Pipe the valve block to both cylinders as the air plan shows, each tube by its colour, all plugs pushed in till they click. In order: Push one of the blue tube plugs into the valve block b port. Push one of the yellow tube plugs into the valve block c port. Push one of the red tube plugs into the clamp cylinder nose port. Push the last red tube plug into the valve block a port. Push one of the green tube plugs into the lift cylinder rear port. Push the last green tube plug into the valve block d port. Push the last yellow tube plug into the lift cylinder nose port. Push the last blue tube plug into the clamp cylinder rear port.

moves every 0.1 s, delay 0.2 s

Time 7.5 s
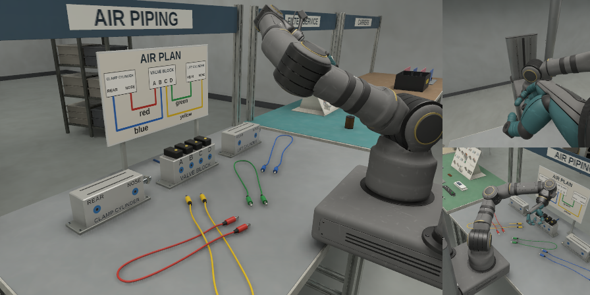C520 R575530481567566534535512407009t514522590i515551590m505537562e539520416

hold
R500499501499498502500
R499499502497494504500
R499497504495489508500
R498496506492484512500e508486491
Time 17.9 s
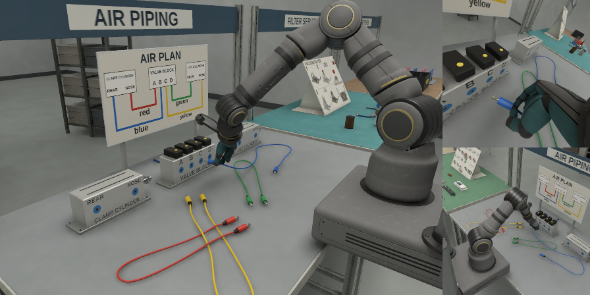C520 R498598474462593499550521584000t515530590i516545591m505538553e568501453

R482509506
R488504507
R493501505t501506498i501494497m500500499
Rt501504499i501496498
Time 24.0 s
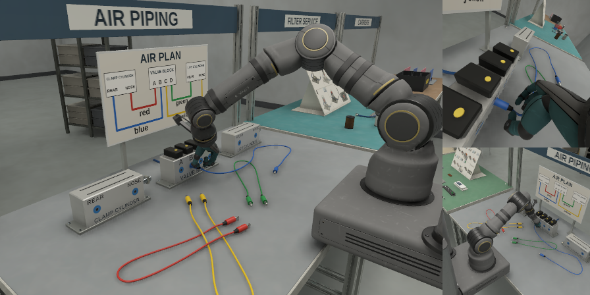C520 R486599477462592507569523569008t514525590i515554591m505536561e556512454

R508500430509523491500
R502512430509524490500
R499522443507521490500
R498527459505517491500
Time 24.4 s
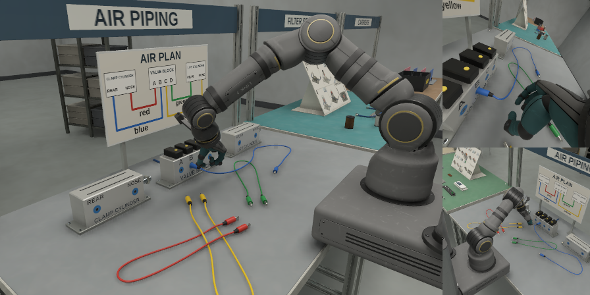C520 R491594462468593520580515559008t514524590i515554591m505536562e553509447

R499525475503512494500
R499521486502509496500
R500514493
hold
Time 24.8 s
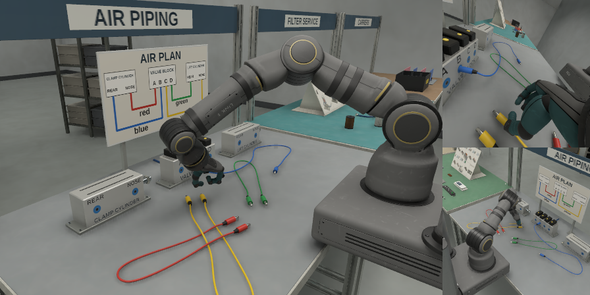C520 R491601448483594531591503542008t514524590i515554591m505536562e543520439

R500503499500501499500
hold
hold
hold
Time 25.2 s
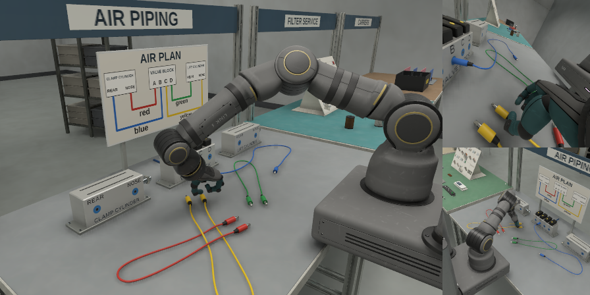C520 R491605446486593532592501538008t514524590i515554591m505536562e540524437

R500507500500504500500
R500513500501508501500
R499518499501509501500
R500518500501507500500
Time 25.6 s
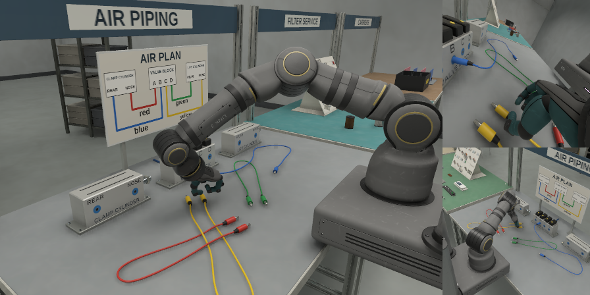C520 R491605446487594532593500538008t514524590i515554591m505536562e540525437

R500515500
R501512501500502500500
R500508500
hold
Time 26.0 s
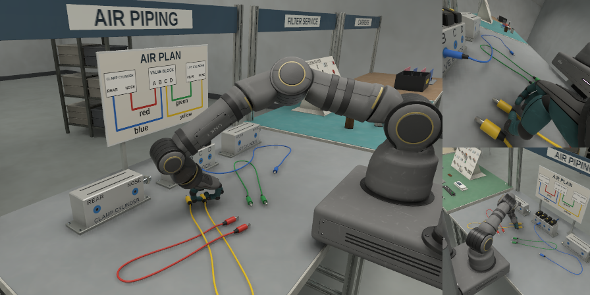C520 R491610445489593534595500530008t514524590i515554591m505536562e538530436

hold
hold
hold
Rt500505500i500495500
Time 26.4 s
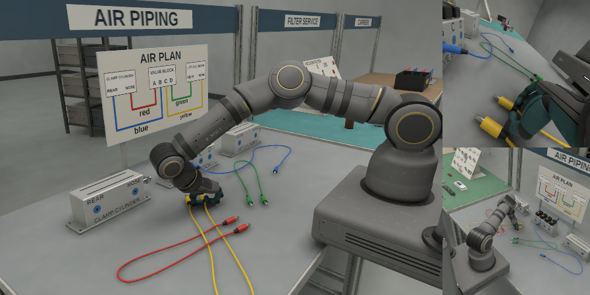C520 R491612445489593535596500529008t514525590i515554591m505536562e538532436

hold
hold
Ri501495500
hold
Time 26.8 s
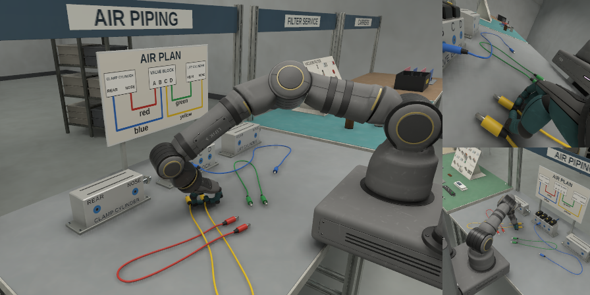C520 R491612445489593534596500529003t515528590i515551591m505536562e538532436

Rt500497500i500499500
Rt500501499i500498499
Rt501505497i501495497m500500498
Rt501508496i502493495m500500497
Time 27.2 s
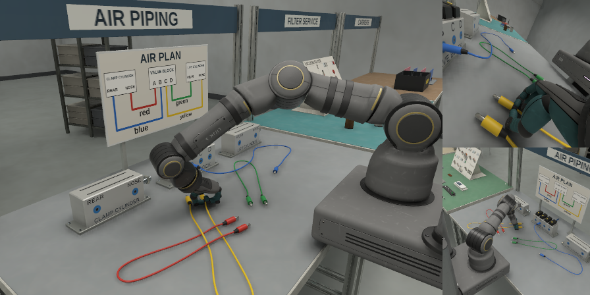C520 R491612445489593534596500529001t515528590i516548592m505536562e538532436

R501499501t501506498i501495497
Rt500504499i500496499m500500497
Rt500503500i499497500
Ri500497499m500500497
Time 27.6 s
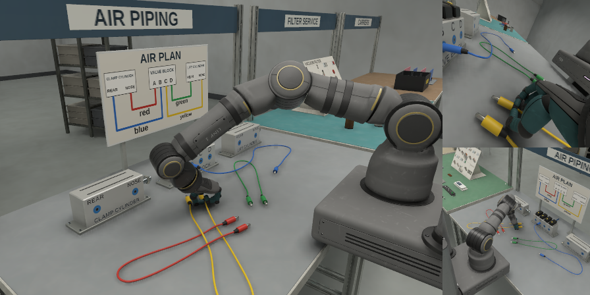C520 R491613445489593534596500529000t515530589i517546590m505536559e538532436

hold
Rm500500497
hold
hold
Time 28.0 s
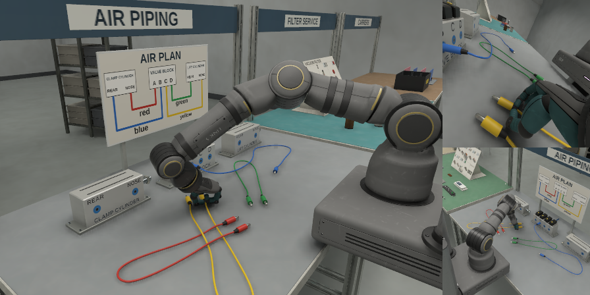C520 R491612445489593534596500529000t514529590i516546592m505536556e538531436

R500494501
R500488501m500501499
R500479502500498500500
R499472505499495500500
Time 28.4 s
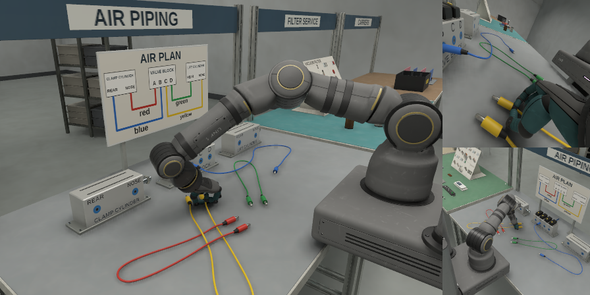C520 R491612445489593535596500529000t514529590i516546591m505536554e538531436

R495466516499490500500
R492462530499485499500
R493465546499481499500
R500471557498479499500
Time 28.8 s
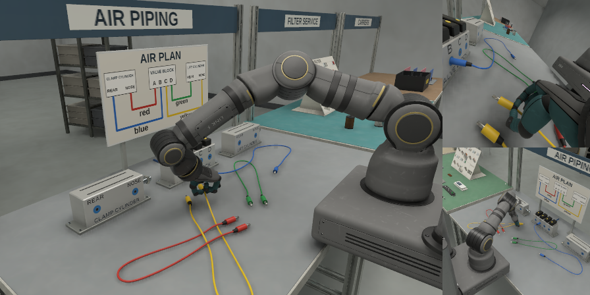C520 R490604447487593533594501535000t514529590i516546591m505537553e539527437

R516480561498477499500
R531489560498477499500
R538502556499477499500
R536513551499479499500t501505498i501496498
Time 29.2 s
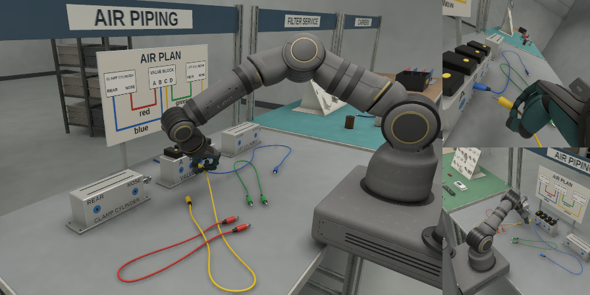C520 R490596463481594528584501554000t514529590i516546591m505537553e545518443

R522521542499483498500t501506497i501495497
R508523534499487498500i501494497
R496517524t501504498i501496498m500500499
R490510518
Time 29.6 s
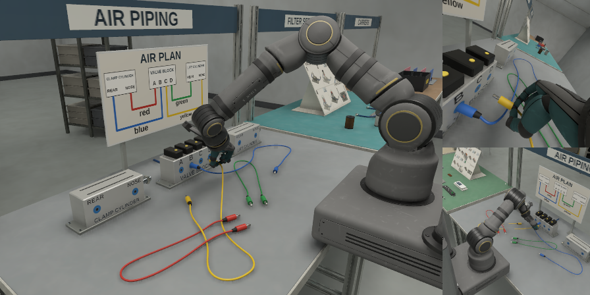C520 R499599477477595523571500570000t514530590i516546591m505537553e556509450

R491504511
hold
hold
hold
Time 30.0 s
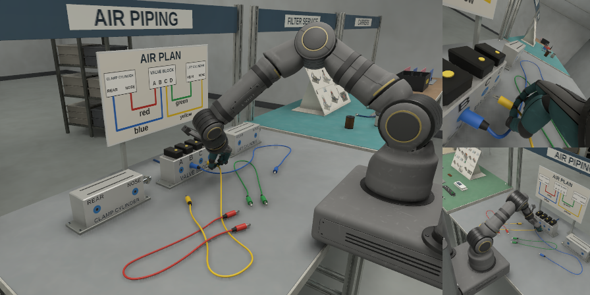C520 R497603483477595521567500574000t515530590i516546591m505537553e555512452

R500499501500500501500
hold
hold
hold
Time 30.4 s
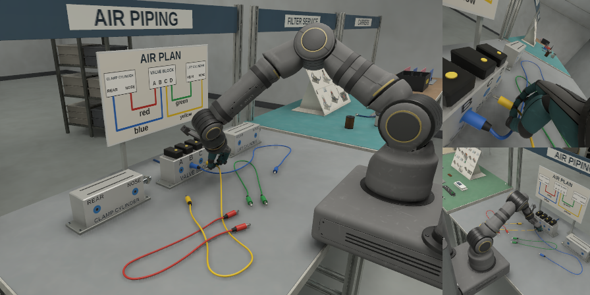C520 R497603483477595521567500574000t515530590i516546591m505537553e555512453

hold
hold
hold
hold
hold
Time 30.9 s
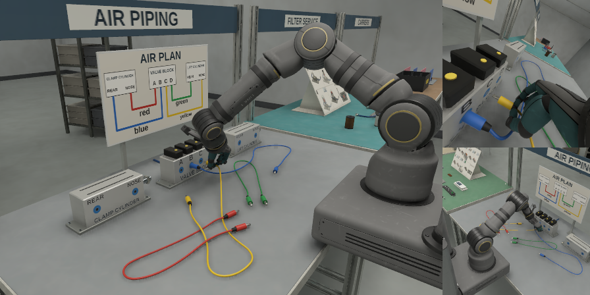C520 R497603483476595521567500574000t515530590i516546591m505537553e555512453

hold
hold
hold
hold
R497500503500498500500
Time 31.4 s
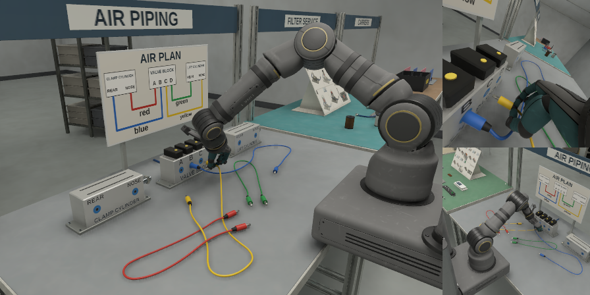C520 R497603483476595521567500574000t515530590i516546591m505537553e555512453

R494501506501497501500
R492501507
R493500507
R493500506
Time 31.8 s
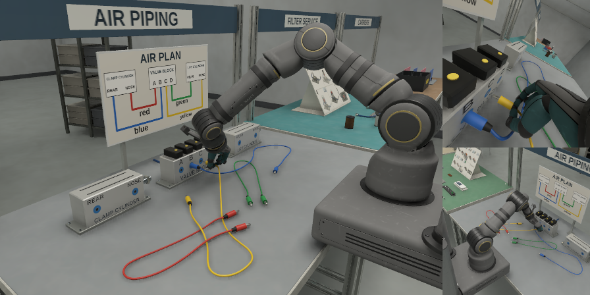C520 R496603484476595521567500575000t515530590i516546591m505537553e555512453

R494499506
hold
R497499503
Rt501505498i501495498m500500501
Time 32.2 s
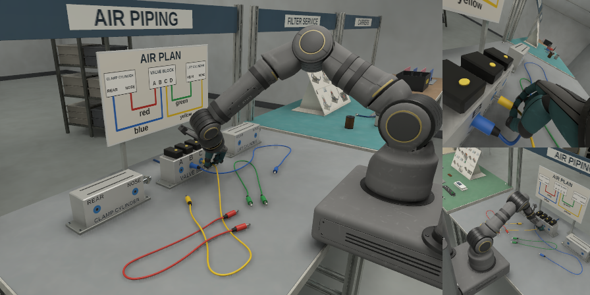C520 R494603485475595521566500576000t515530590i516546591m505537553e554514453

Rt501506497i501494497
R499500502t501507497i500493496
Rt501508497i500492496m500501500
R499500502t502509496i502491495
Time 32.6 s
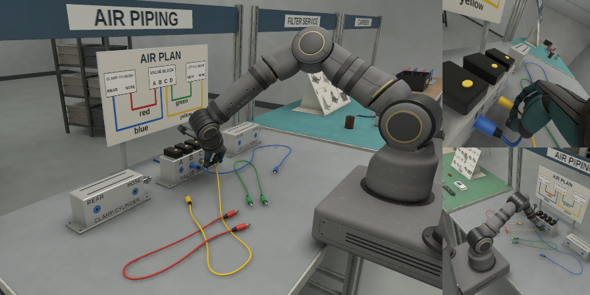C520 R493603486475595521566500576000t514530590i517546592m505537553e554514453

R498500503m500500499
R496500504
R494500506
R493500507
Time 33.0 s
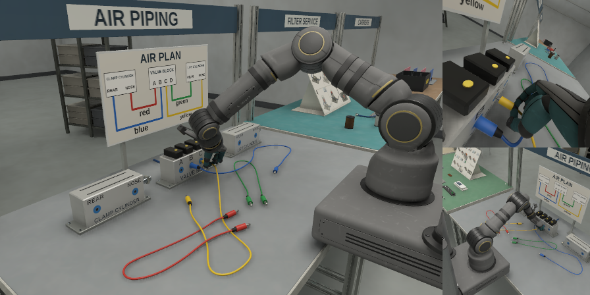C520 R493603486475594521565500576000t514530590i516546591m505538553e553514453

R492500507
R491500507
R492500507
hold
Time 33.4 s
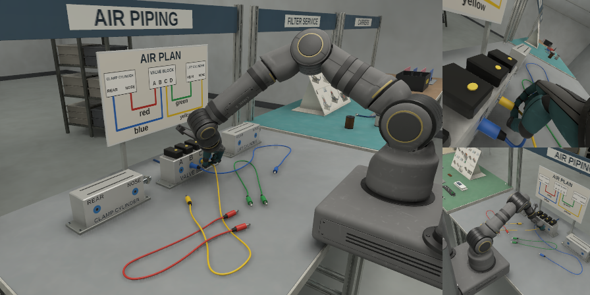C520 R492603487475595521566500575000t513530590i516546592m506538552e553516453

hold
hold
hold
R499499501
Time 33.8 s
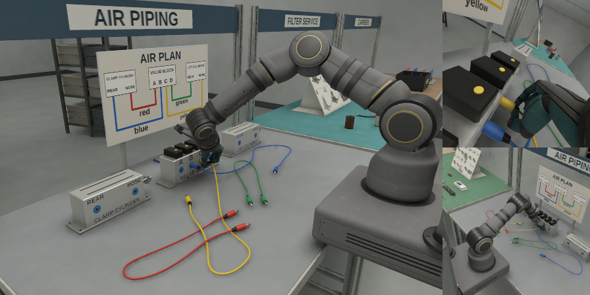C520 R491603488475594521566500575000t512530589i516546592m505538552e552517453

R501499499
R503499498
R504499498
R503499498
Rt502508497i502492496
